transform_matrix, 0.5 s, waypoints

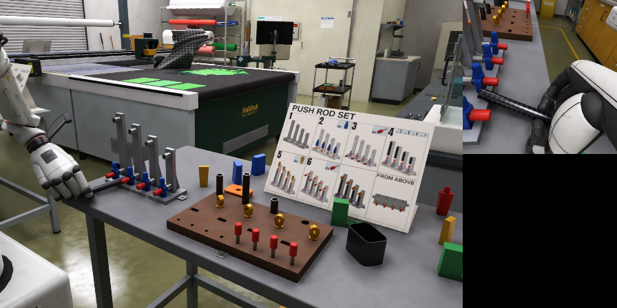R 523 345 -25, 39 -20 -90, -36 -93 5, 5, tips 25 46 154, 26 83 157, 9 62 97, -14 57 86, -30 57 78. Base. Camera -53 -539 462, 79 51 -33, 55 -83 2
matrix: 0.847 -0.359 0.392 0.523 -0.303 -0.932 -0.198 0.345 0.436 0.049 -0.898 -0.025; gripper: 0.005; thumb: 0.025 0.046 0.154; index: 0.026 0.083 0.157; middle: 0.009 0.062 0.097; ring: -0.014 0.057 0.086; little: -0.030 0.057 0.078
base: 0.000 0.000 0.000

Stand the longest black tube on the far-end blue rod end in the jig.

matrix: 0.847 -0.359 0.392 0.519 -0.303 -0.932 -0.199 0.347 0.437 0.050 -0.898 -0.017; gripper: 0.001; thumb: 0.025 0.047 0.153; index: 0.026 0.081 0.155; middle: 0.009 0.063 0.094; ring: -0.014 0.058 0.085; little: -0.030 0.058 0.077
